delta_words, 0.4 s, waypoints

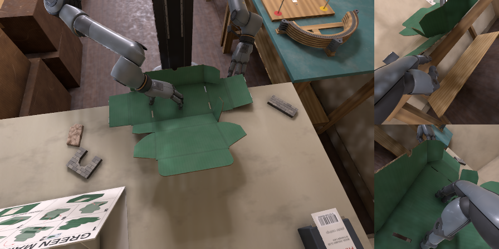R -81 703 469, 2 100 -1, 100 -2 7, 95, tips 17 -9 123, 29 103 125, 6 102 125, -18 103 121. L 221 766 670, -7 97 -25, 28 26 92, 47, tips 35 -81 93, 32 -136 105, 6 -152 102, -21 -139 104. Base. Camera 1520, 1 89 46, 100 -1 0

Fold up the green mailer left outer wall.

R left 1 down 9 ccw 1 tipleft 2 open 1t500500500i500501500m500504500r500500500 L left 1 up 50 near 18 tipaway 1 cw 13 open 1t500500500i500498497m500499499r500497496 B500500500
